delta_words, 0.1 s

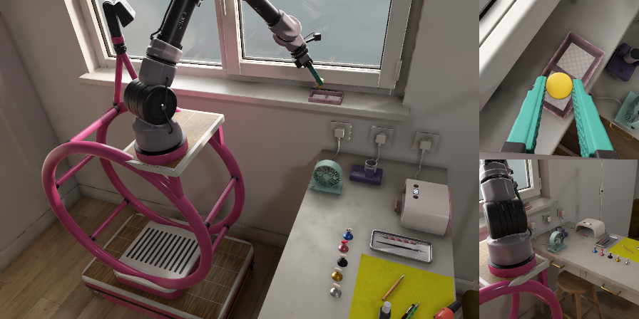R 267 619 1339, 53 85 6, 10 0 -99, 29. Camera 1694, -5 59 80, 100 8 0

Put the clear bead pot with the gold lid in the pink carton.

R right 1 down 6 tipaway 0 close 5
